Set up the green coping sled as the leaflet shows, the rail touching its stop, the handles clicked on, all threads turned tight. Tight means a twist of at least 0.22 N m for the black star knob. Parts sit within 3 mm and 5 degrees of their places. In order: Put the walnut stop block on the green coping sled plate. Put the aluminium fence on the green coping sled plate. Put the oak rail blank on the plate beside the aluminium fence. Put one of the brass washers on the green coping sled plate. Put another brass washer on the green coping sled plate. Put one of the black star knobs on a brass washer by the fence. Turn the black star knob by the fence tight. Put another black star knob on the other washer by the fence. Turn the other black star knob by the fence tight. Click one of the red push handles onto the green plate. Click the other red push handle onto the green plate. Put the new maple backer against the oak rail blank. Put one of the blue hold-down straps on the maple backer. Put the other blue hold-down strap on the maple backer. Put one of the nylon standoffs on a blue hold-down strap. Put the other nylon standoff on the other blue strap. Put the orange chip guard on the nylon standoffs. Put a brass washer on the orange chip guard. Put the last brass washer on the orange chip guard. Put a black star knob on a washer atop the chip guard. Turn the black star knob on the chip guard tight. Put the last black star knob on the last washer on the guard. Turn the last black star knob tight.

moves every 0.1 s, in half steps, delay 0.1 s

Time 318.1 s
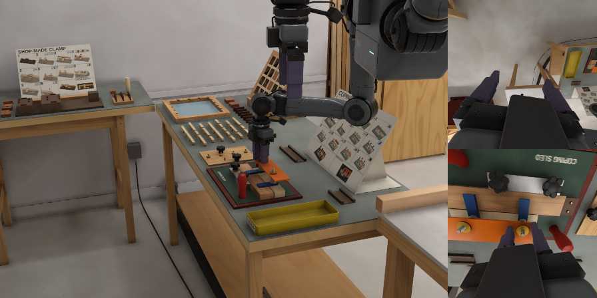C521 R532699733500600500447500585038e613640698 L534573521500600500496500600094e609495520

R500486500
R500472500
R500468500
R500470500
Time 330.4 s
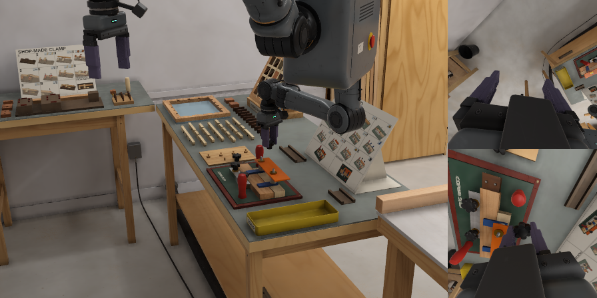C521 R538689745501600500572499570034e599639677 L436573568500600500547500588094e500494529

R466498456500492500500
R484498480500496500500
R496500494
hold
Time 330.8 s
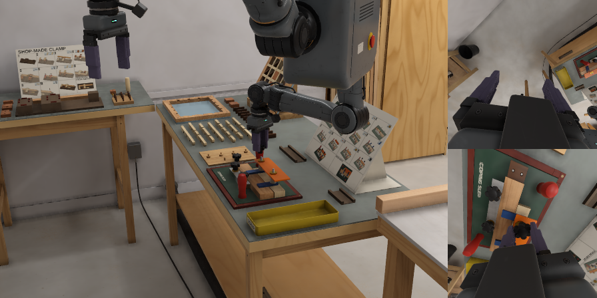C521 R532689737500600500568500573034e600639677 L436573568500600500547500588094e501495529

hold
hold
hold
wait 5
R502502490
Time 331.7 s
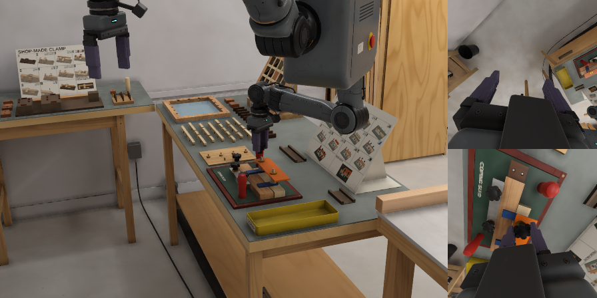C521 R532689737500600500568500573034e600639677 L436573568500600500547500588094e501495529

R504504480
R504508482
R500512490
R500514498
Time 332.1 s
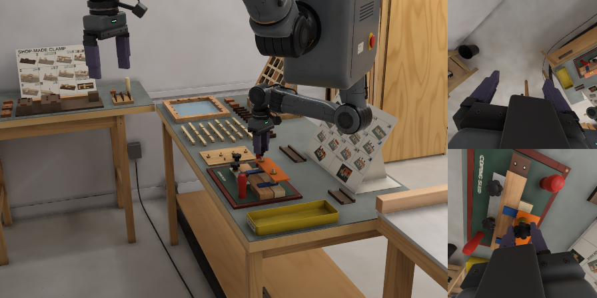C521 R533691733500600500568500573034e602639676 L436573568500600500547500588094e501495529

R502514500
R500514500
R500512498
R500506500
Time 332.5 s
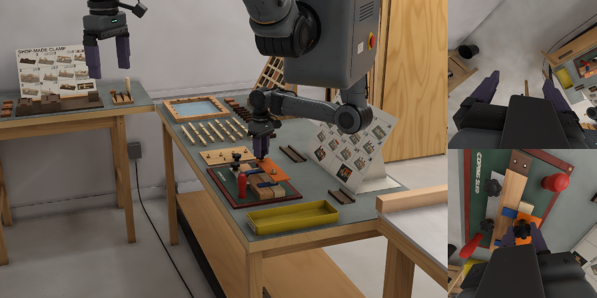C521 R533693733501600500568499574034e603639677 L436573568500600500547500588094e501495529

hold
hold
R498502500500544502500
R498502500500588502500
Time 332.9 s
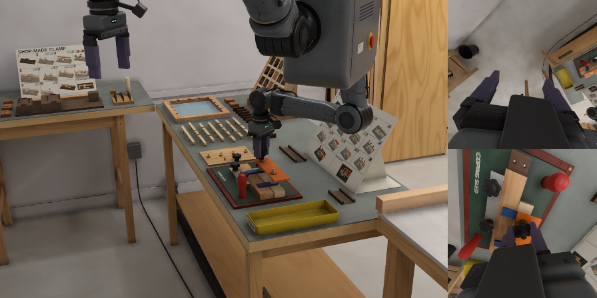C521 R533694733501600500577500564034e603639677 L436573568500600500547500588094e501495529

R498502500500602500500
R498502500500602500500
R498502500502604502500
R498502500502604502500
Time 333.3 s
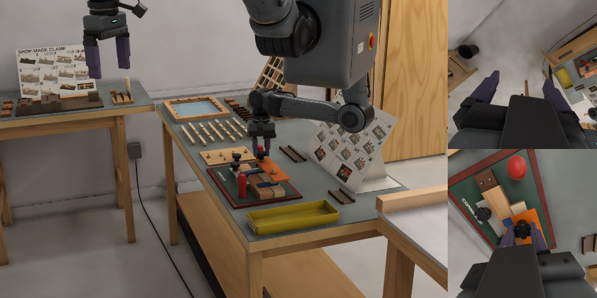C521 R533694733500600500600500491034e606639680 L436573568500600500547500588094e501495529

R500502500500604500500
R500502500500604500500
R500502500502604500500
R500502500502604500500
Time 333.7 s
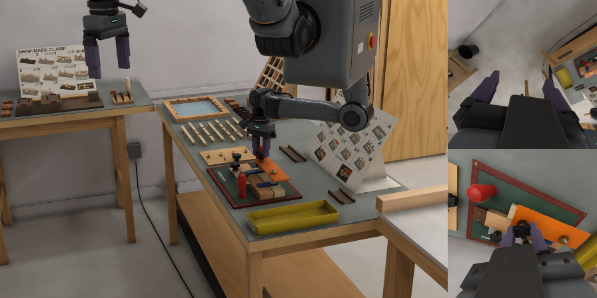C521 R533694733500600500563499423034e606639685 L436573568500600500547500588094e501495529

R500502500502604500500
R500502500502604500500
R500502500502602500500e498500520
R500502498502602500500
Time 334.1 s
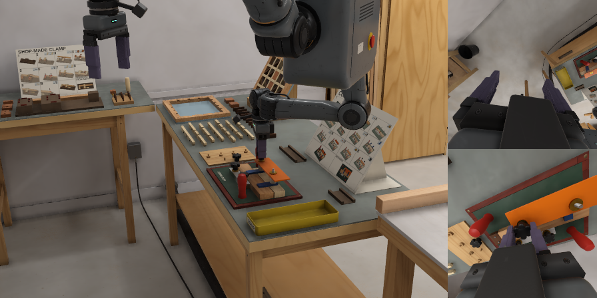C521 R533694734500600500489500401034e606639690 L436573568500600500547500588094e501495529

R500502498502602500500
R500502498502602500500
R500502498500600500500
R500502498500592498513
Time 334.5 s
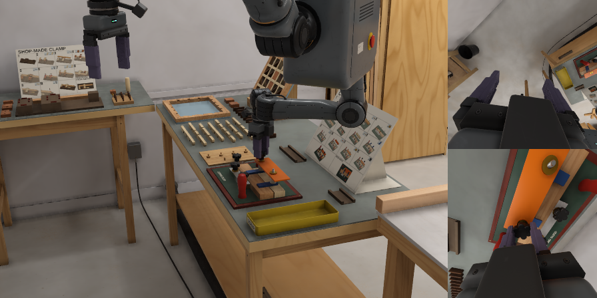C521 R533694734500600500422500437034e604639695 L436573568500600500547500588094e501494529

R500502498500558498500
R500502498500522500500
hold
hold
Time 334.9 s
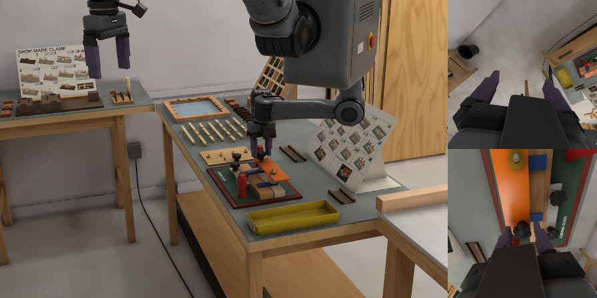C521 R533694733500600500408500461047e604638698 L436573568500600500547500588094e501495529

hold
hold
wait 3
R498498500
hold
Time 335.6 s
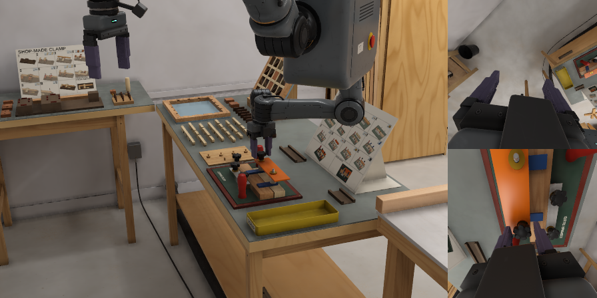C521 R533694733500600500408500460047e604638698 L436573568500600500547500588094e501495529

hold
hold
R500500500500456500500
R500500500500412500500
R500502498500396500500
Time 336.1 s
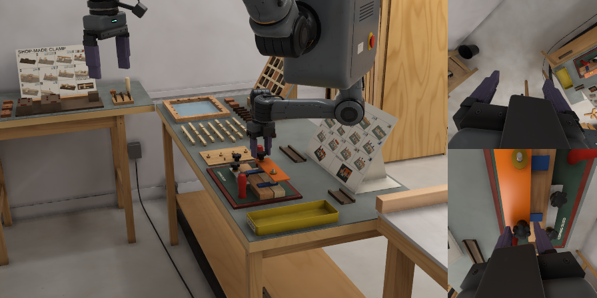C521 R532694734500600500420500440047e604638696 L436573568500600500547500588094e501495529

R500500500500396500500
R500500500500396500500
R500500500500396500500
R500500500500396500500
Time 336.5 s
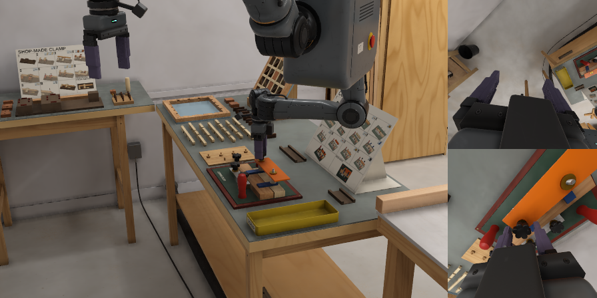C521 R533694733501600500488500401047e606639690 L436573568500600500547500588094e501495529

R500500500500396502500
R502500500500396500500
R500500498500396500500
R498500502500398500500
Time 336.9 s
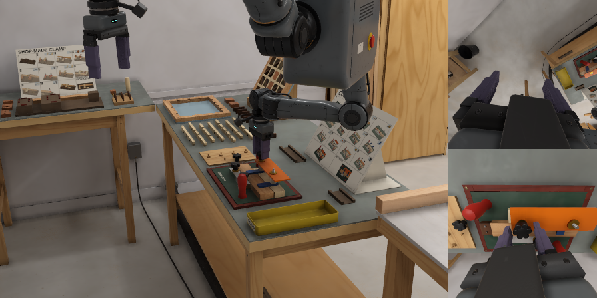C521 R533694733501600500564500423047e606639685 L436573568500600500547500588094e501495529

R500500500498398500500
R502500500498396500500
R500500500500396500500
R500500500500396500500
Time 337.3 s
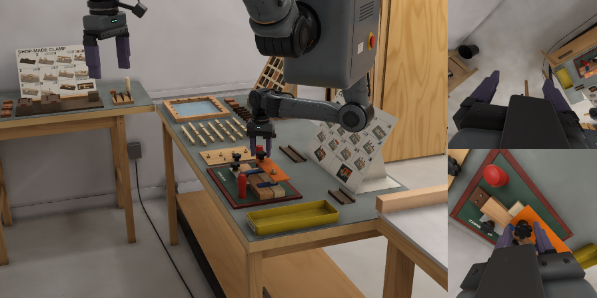C521 R533694733500600500600500492047e605639680 L436573568500600500547500588094e501495529

R500500500500396500500
R500500500500398500500
R500500500500398500500
R500500500498396500500
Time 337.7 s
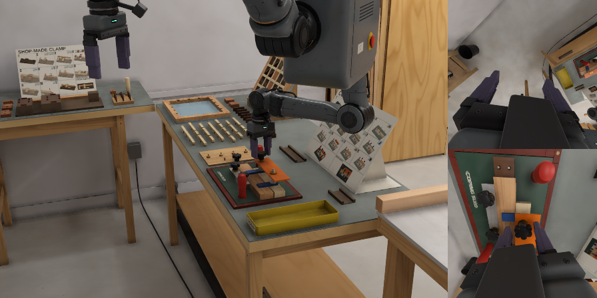C521 R533694733500600500575500566047e603639677 L436573568500600500547500588094e501495529

R500500500498396500500
R500500500500396500500
R500500500500396500500e476500492
R500500500500398500500
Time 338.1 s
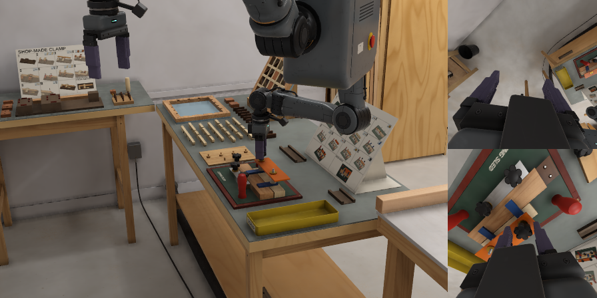C521 R533694733500600500503500600047e599639674 L436573568500600500547500588094e501494529

R500500500500398500500
R500500500500398500500
R498500502500406500460
R500500500500442498460
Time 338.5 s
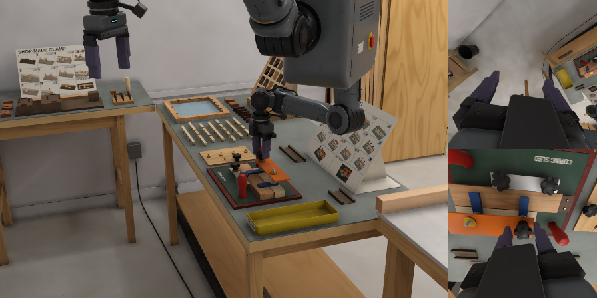C521 R532694733500600500432500573047e594639674 L436573568500600500547500588094e500494529

R500500500500478498460
R500500500500496500460
hold
hold
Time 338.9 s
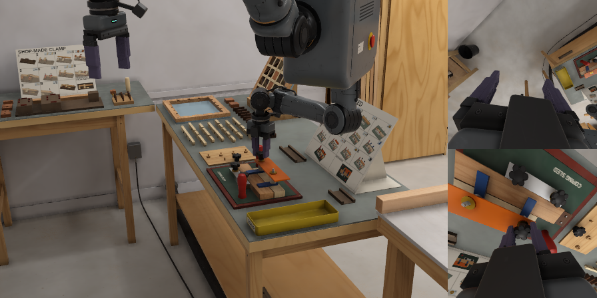C521 R533694733500600500420500560034e593639674 L436573568500600500547500588094e500494529

hold
hold
R500500500500546500500
R500500500500590500500
R500500500500604500500
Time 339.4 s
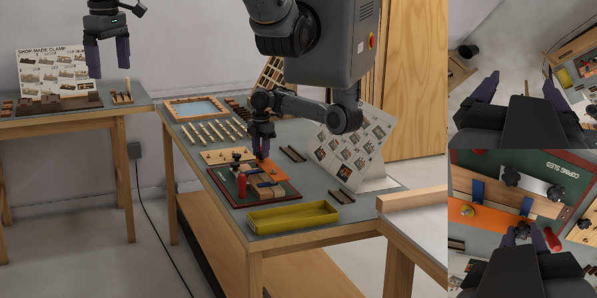C521 R532694733500600500445500583034e596639674 L436573568500600500547500588094e500494529

R500500500500606500500
R500500500500606500500
R500500498500606500500
R500500498500604500500
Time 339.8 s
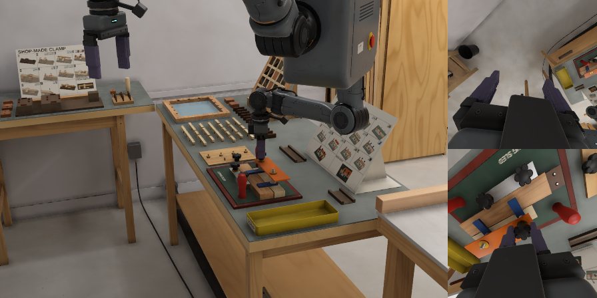C521 R532694734500600500523500597034e600639675 L436573568500600500547500588094e500494529

R500500498500604500500
R500500498502606500500
R500500496502606500500
R500500496500604500500
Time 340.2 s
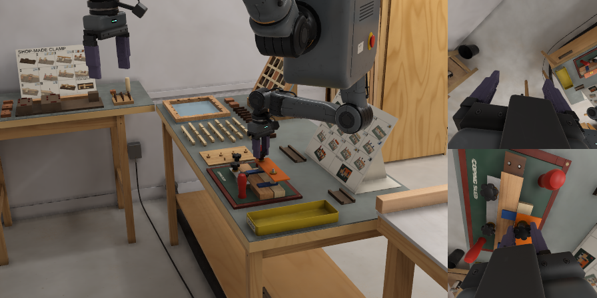C521 R533694734500600500587500550034e604639678 L436573568500600500547500588094e500494529

R500498496500604500500
R498498496500606500500
R498498496500606500500
R498498496500604500500
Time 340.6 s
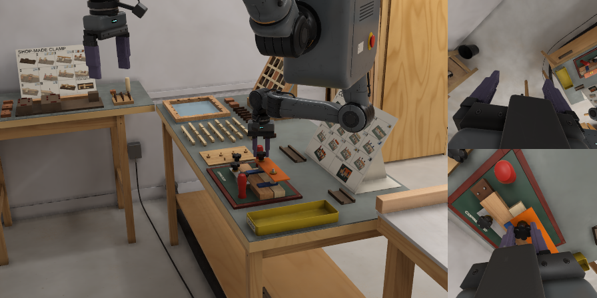C521 R533694734500600500596500471034e606639681 L436573568500600500547500588094e500494529

R498498496500604500500
R496498496500604500500
R496498498500604500500
R496498498500606500500e500502520
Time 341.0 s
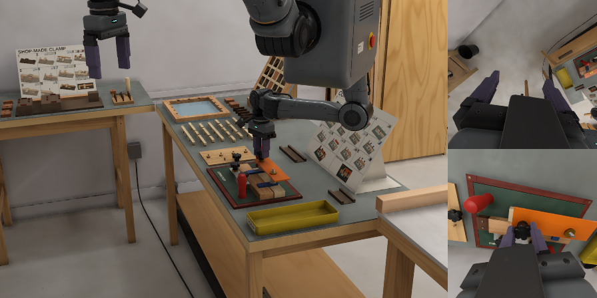C521 R533694734500600500545500411034e606639686 L436573568500600500547500588094e500494529

R496498498500606500500
R496498498502606500500
R496498498502604500500
R496498500502604500500
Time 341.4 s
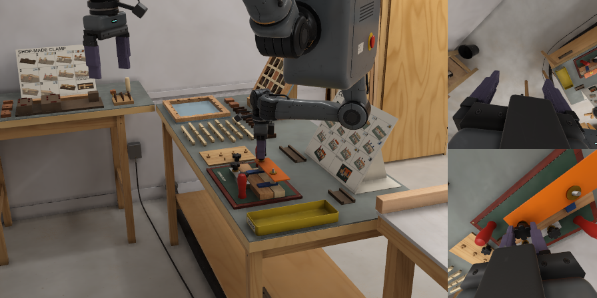C521 R533694733500600500466500406034e606639691 L436573568500600500547500588094e501495529

R496498500502606500500
R496498500502604500500
R496498500500594500513
R496498502500560500500
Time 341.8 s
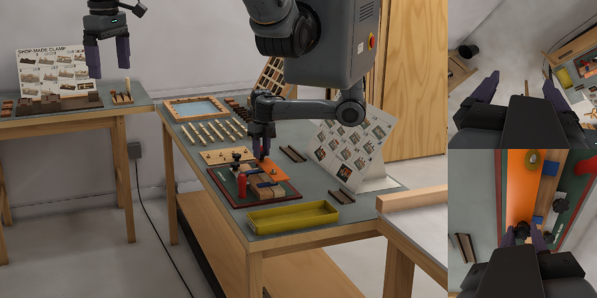C521 R533694733500600500409500458034e604638698 L436573568500600500547500588094e501495529

R496498502500522500500
hold
R500500500
hold
hold
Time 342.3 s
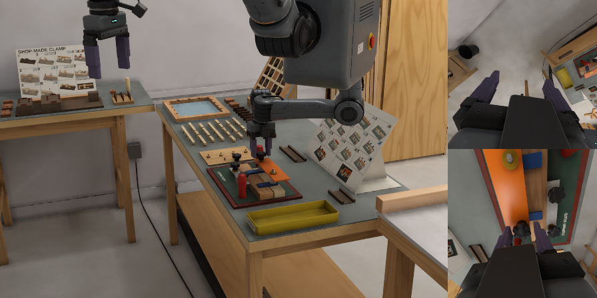C521 R533694733500600500406500467047e604638699 L436573568500600500547500588094e501495529

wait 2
R500500500500456500500
R500500500500410500500
R500500498500396500500
R500500500502396500500
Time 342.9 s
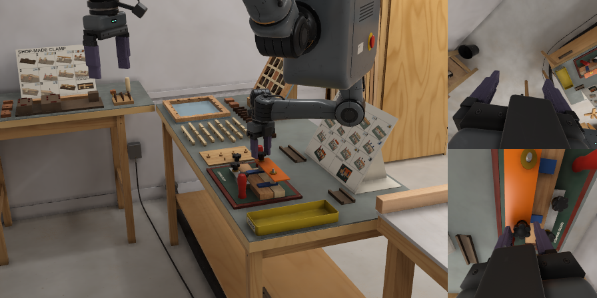C521 R533694733500600499429500430047e605639695 L436573568500600500547500588094e501495529

R500500502502396500500
R500500500500396500500
R500500500498398500500
R500500500500398500500
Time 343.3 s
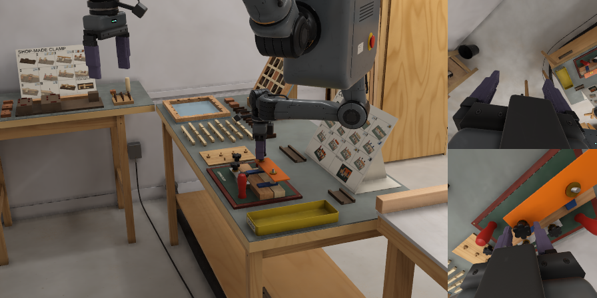C521 R532694733500600500501500400047e606639689 L436573568500600500547500588094e501495529

R500500500500396500500
R500500498498396500500
R500498500500396500500
R500498500500396500500
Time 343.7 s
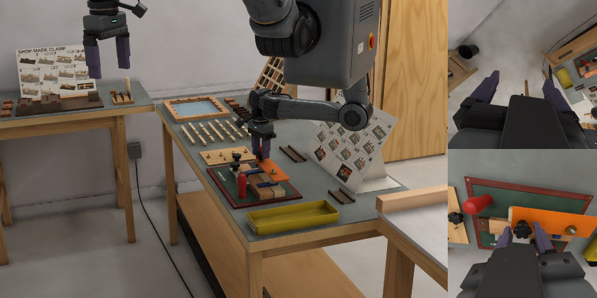C521 R532694733501600500573499432047e606639684 L436573568500600500547500588094e501495529

R502500500500398500500
R500502500498398500500
R500502500498396500500
R498500502500396500500
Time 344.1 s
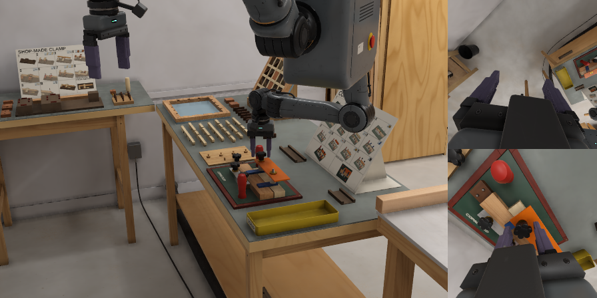C521 R533694733501600500600499505047e605639680 L436573568500600500547500588094e501495529

R500498500500396500500
R502498500500396500500
R500500500498396500500
R500500500498396500500
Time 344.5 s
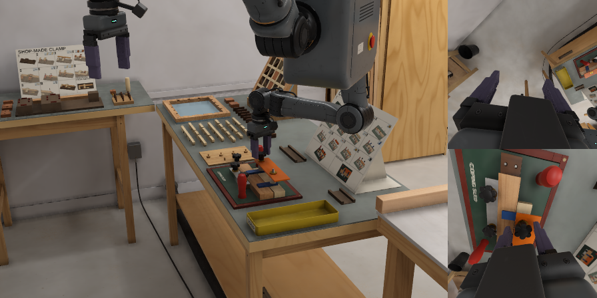C521 R533694733500600500565500576047e602639676 L436573568500600500547500588094e501495529

R498500500500398500500
R500500500500398500500
R500500500500396500500
R500500500500396500500e472500494
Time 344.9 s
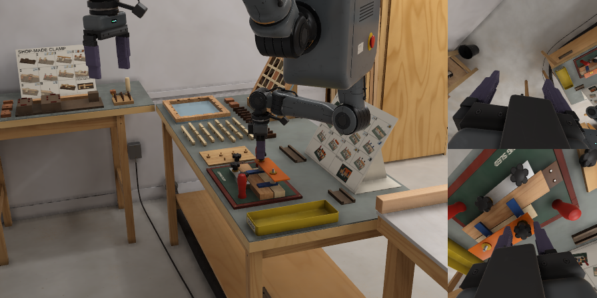C521 R533694733500600500491500600047e599639674 L436573568500600500547500588094e501495529

R500500500500398500500
R498500500500408500460
R502502500500442498460
R502500500500478500460
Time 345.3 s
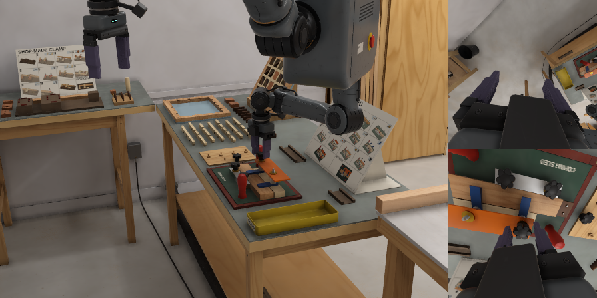C521 R532694733500600500427500569047e594639674 L436573568500600500547500588094e501495529

hold
R498500500498500500465
hold
hold
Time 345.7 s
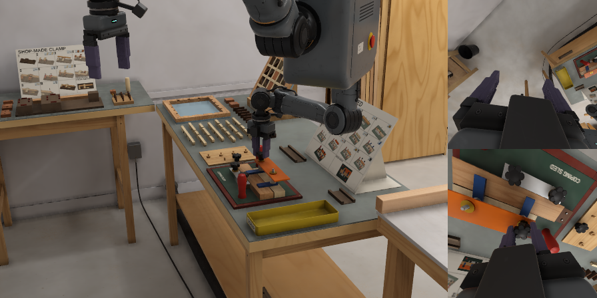C521 R533694733500600500424500565034e593639673 L436573568500600500547500588094e501495529

hold
hold
R498500500500546500500
R498500500500590500500
R498500500500604500500
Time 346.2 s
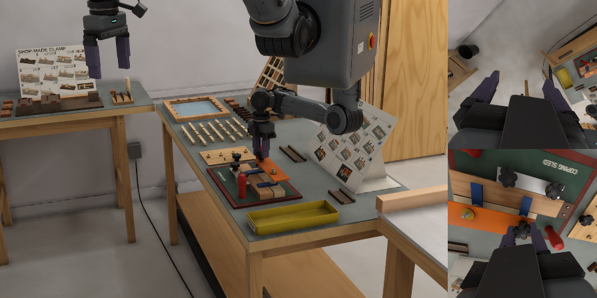C521 R533694733500600500450500587034e596639674 L436573568500600500547500588094e501495529

R498500500500604500500
R498500500500604500500
R498498500500604500500
R498498500500604500500
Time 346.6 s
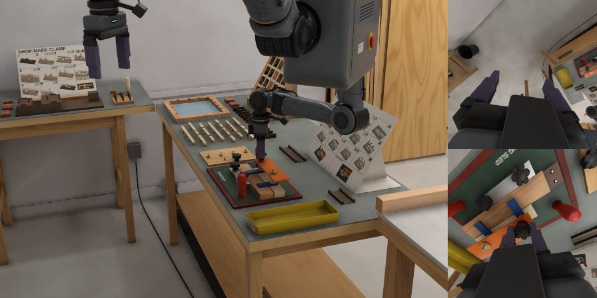C521 R533694734500600500528500596034e600639675 L436573568500600500547500588094e501495529

R498498498500604500500
R498498498502602500500
R498498498500602500500
R498498498500604500500
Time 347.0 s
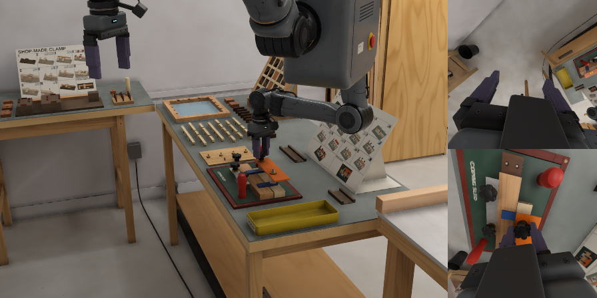C521 R533694734500600500589500546034e604639677 L436573568500600500547500588094e501495529

R498498498500604500500
R498498498500604500500
R498498498500604500500
R498498498500604500500
